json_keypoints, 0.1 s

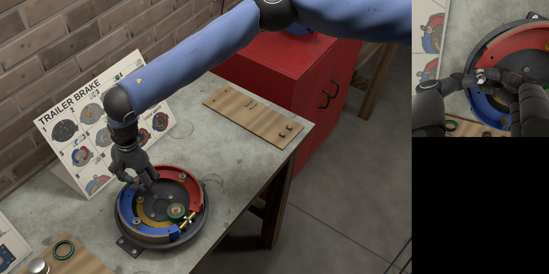R 963 -25 68, 0 1 -100, -100 10 0, 5, tips 0 -17 157, 15 15 160, -15 7 158. Base. Camera 519 645 1140, 21 -63 -74, -95 -30 -1
{"arm": {"points": [962.9, -25.5, 188.2, 975.9, -25.8, 68.3, 950.6, -23.4, 68.2], "thumb": [0.0, -16.8, 157.3], "index": [15.2, 15.2, 160.3], "middle": [-15.2, 7.1, 158.2]}, "base": [0.0, 0.0, 0.000]}

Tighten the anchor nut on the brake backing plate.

{"arm": {"points": [962.6, -25.6, 187.6, 971.9, -29.8, 67.6, 954.5, -19.8, 67.6], "thumb": [0.0, -9.2, 154.2], "index": [15.2, 4.3, 155.2], "middle": [-15.2, 3.0, 156.4]}}
